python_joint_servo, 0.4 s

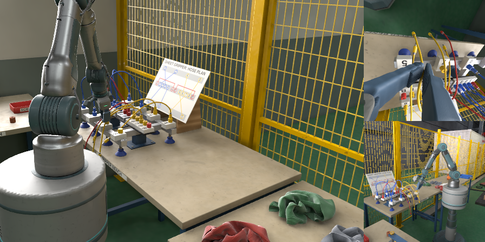R joints -58 25 128 -4 5 62, 302 435 1026, 21 33 -92, -4 94 33, 4. Torso joints 293. Base. Camera -117 -1101 1599, 44 83 -34, 89 -45 4
arm.servo_j([-1.016, 0.435, 2.227, -0.071, 0.079, 1.084])
arm.gripper.move(0.004)
torso.move(0.293)
base.move(0.000, 0.000, 0.000)

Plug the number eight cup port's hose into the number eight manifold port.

arm.servo_j([-0.886, 0.434, 2.208, -0.230, -0.176, 1.057])
arm.gripper.move(0.000)
